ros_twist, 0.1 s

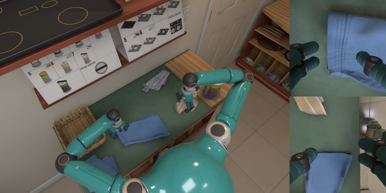R 339 -251 204, 0 -1 -100, -100 1 0, 55, tips 0 -37 145, 12 35 146, -12 36 146. L 453 128 66, 1 -2 -100, 0 -100 2, 50, tips 0 34 145, 12 -33 147, -12 -33 146. Base. Camera -32 229 1148, 48 -29 -83, -55 -84 -3

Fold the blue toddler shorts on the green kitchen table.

right_twist: {linear: {x: 0.000, y: 0.000, z: 0.000}, angular: {x: 0.00, y: 0.00, z: 0.00}}
right_gripper: {position: 0.055}
right_thumb: {thumb_x: 0.000, thumb_y: 0.000, thumb_z: 0.000}
right_index: {index_x: 0.000, index_y: 0.000, index_z: 0.000}
right_middle: {middle_x: 0.000, middle_y: 0.000, middle_z: 0.000}
left_twist: {linear: {x: -0.002, y: -0.009, z: -0.058}, angular: {x: -0.05, y: 0.00, z: 0.00}}
left_gripper: {position: 0.050}
left_thumb: {thumb_x: 0.000, thumb_y: 0.000, thumb_z: 0.000}
left_index: {index_x: 0.000, index_y: 0.000, index_z: 0.000}
left_middle: {middle_x: 0.000, middle_y: 0.000, middle_z: 0.000}
cmd_vel: {linear: {x: 0.000, y: 0.000}, angular: {z: 0.00}}
